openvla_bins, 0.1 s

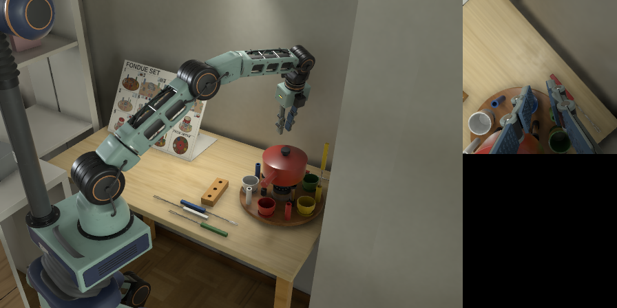R 183 -95 1598, -9 67 73, 85 -33 40, 24. Base. Camera 997, 1 -83 -56

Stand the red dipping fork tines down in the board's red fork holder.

132 135 137 121 123 118 44 128 128 128
